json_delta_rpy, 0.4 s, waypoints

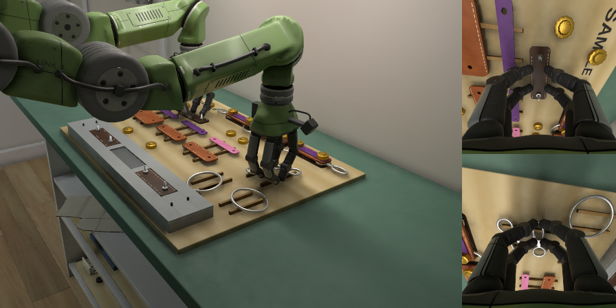R 516 -223 35, 0 0 -100, -99 -16 0, 1, tips 19 -8 146, 18 8 146, -18 9 146, -18 -11 147. L 579 172 29, 0 0 -100, 100 8 0, 16, tips 18 15 146, 18 -17 147, -18 -17 146, -18 18 146. Base. Camera -7 -791 442, 54 72 -43, 81 -59 2

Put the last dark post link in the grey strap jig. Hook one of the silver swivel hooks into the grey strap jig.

{"right": {"position": {"x": -2.4, "y": 0.3, "z": 28.9}, "rotation": {"roll": 0.2, "pitch": 0.1, "yaw": -0.9}, "thumb": {"thumb_x": -0.4, "thumb_y": 6.9, "thumb_z": -2.9}, "index": {"index_x": 0.0, "index_y": -11.6, "index_z": -5.6}, "middle": {"middle_x": 0.0, "middle_y": -11.5, "middle_z": -5.5}, "ring": {"ring_x": 0.0, "ring_y": 12.9, "ring_z": -5.9}}, "left": {"position": {"x": -3.2, "y": -2.1, "z": 25.5}, "rotation": {"roll": 0.0, "pitch": -0.1, "yaw": -0.6}, "grip": 0.01, "thumb": {"thumb_x": 0.0, "thumb_y": -9.1, "thumb_z": -3.9}, "index": {"index_x": 0.0, "index_y": 14.7, "index_z": -5.9}, "middle": {"middle_x": 0.0, "middle_y": 11.7, "middle_z": -4.9}, "ring": {"ring_x": 0.0, "ring_y": -13.1, "ring_z": -5.1}}, "base": {"forward": 0.0, "left": -0.3, "turn_left": 0.0}}
